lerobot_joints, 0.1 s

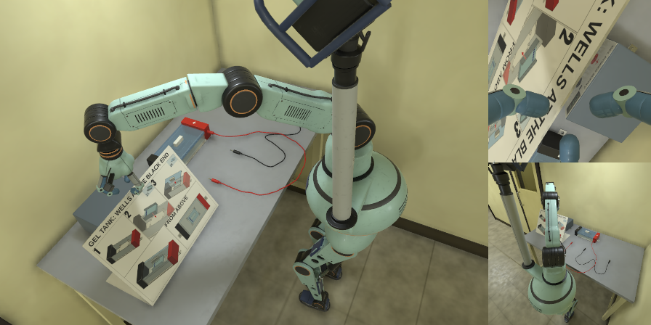R joints -43 48 44 -4 80 43, 494 457 263, 6 5 -100, 100 1 6, 38, tips 0 -27 133, 23 14 133, -23 13 133. Torso joints 310. Base. Camera -191 844 1078, 38 -56 -74, -88 -47 -9
{"j1.pos": -43.4, "j2.pos": 47.8, "j3.pos": 44.1, "j4.pos": -4.0, "j5.pos": 80.1, "j6.pos": 42.8, "grip.pos": 27, "thumb_x.pos": 0.0, "thumb_y.pos": -27.3, "thumb_z.pos": 133.0, "index_x.pos": 23.4, "index_y.pos": 13.6, "index_z.pos": 132.9, "middle_x.pos": -23.2, "middle_y.pos": 13.2, "middle_z.pos": 132.9, "t1.pos": 309.6, "forward.pos": 0.0, "left.pos": 0.0, "turn_left.pos": 0.0}

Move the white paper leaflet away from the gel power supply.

{"j1.pos": -43.7, "j2.pos": 48.9, "j3.pos": 45.5, "j4.pos": -3.7, "j5.pos": 80.1, "j6.pos": 43.0, "grip.pos": 19, "thumb_x.pos": 0.0, "thumb_y.pos": -22.1, "thumb_z.pos": 133.0, "index_x.pos": 18.3, "index_y.pos": 10.5, "index_z.pos": 132.9, "middle_x.pos": -18.2, "middle_y.pos": 10.2, "middle_z.pos": 132.9, "t1.pos": 309.6, "forward.pos": 0.0, "left.pos": -0.2, "turn_left.pos": 0.0}
